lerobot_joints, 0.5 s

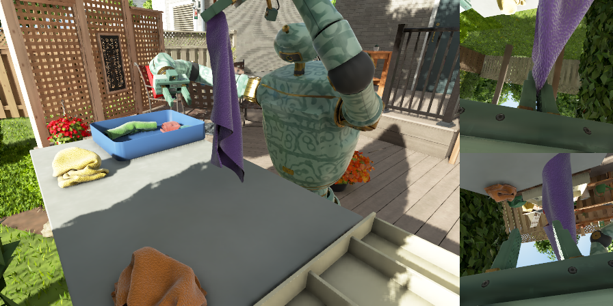R joints 132 57 -99 101 -46 55 115, 577 -127 1054, 18 88 -43, -98 20 -1, 47. L joints 133 18 -47 80 114 -118 70, 593 57 1284, 70 -44 -56, 53 85 1, 3. Torso joints 150. Base. Camera 975 620 1232, -58 -72 -39, -78 62 1
{"right_j1.pos": 132.0, "right_j2.pos": 56.9, "right_j3.pos": -99.3, "right_j4.pos": 100.8, "right_j5.pos": -46.4, "right_j6.pos": 55.3, "right_j7.pos": 114.9, "right_grip.pos": 43, "left_j1.pos": 133.5, "left_j2.pos": 18.2, "left_j3.pos": -47.3, "left_j4.pos": 80.4, "left_j5.pos": 114.2, "left_j6.pos": -118.1, "left_j7.pos": 69.9, "left_grip.pos": 3, "t1.pos": 150.1, "forward.pos": 0.0, "left.pos": 0.0, "turn_left.pos": 0.0}

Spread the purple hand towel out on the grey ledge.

{"right_j1.pos": 136.3, "right_j2.pos": 54.1, "right_j3.pos": -102.4, "right_j4.pos": 104.4, "right_j5.pos": -50.3, "right_j6.pos": 45.9, "right_j7.pos": 129.5, "right_grip.pos": 43, "left_j1.pos": 139.7, "left_j2.pos": 16.2, "left_j3.pos": -56.7, "left_j4.pos": 79.9, "left_j5.pos": 111.9, "left_j6.pos": -122.2, "left_j7.pos": 86.4, "left_grip.pos": 2, "t1.pos": 150.1, "forward.pos": 0.0, "left.pos": -0.1, "turn_left.pos": 0.0}
